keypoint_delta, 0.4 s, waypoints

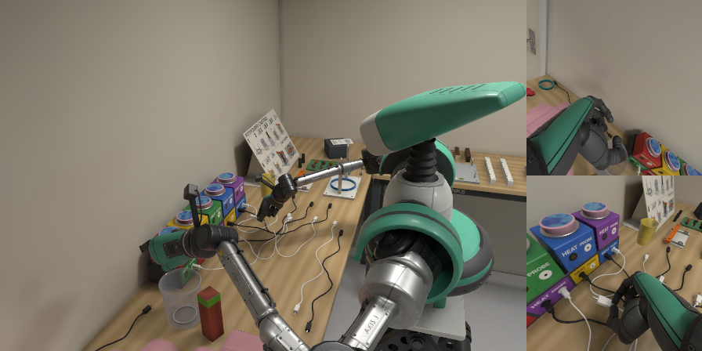R -51 813 1306, -49 85 -18, -1 20 98, 0, tips 17 37 106, 19 53 107, 7 45 62, -10 43 56, -22 42 51. L -246 538 794, -20 46 86, 93 -17 31, 15, tips 18 -26 107, 17 -68 107, 6 -43 74, -10 -40 67, -21 -39 60. Base. Camera 895, -2 43 90, 100 4 0

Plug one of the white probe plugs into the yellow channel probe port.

R475534552491502527502503525t501509495i501493496m500499501r500500500l500500500 L500500499495501499503499502t500500500i500500501m500501500r500500499l500499500 B500500500
